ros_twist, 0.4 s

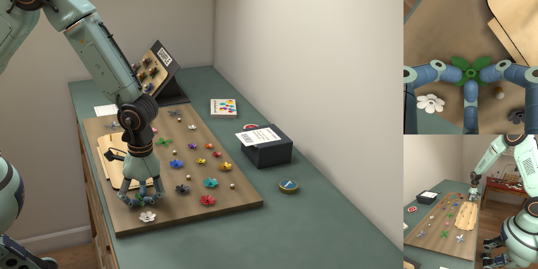R 363 -251 23, 0 1 -100, 95 31 0, 16, tips 0 -20 132, 18 10 132, -7 4 133. Base. Camera 172 -1209 761, 30 82 -49, 94 -33 1

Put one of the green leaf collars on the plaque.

twist: {linear: {x: 0.001, y: 0.006, z: 0.108}, angular: {x: 0.00, y: 0.00, z: 0.35}}
gripper: {position: 0.001}
thumb: {thumb_x: 0.000, thumb_y: 0.006, thumb_z: -0.002}
index: {index_x: -0.007, index_y: -0.003, index_z: -0.004}
middle: {middle_x: 0.009, middle_y: -0.006, middle_z: -0.005}
cmd_vel: {linear: {x: 0.000, y: 0.000}, angular: {z: 0.000}}
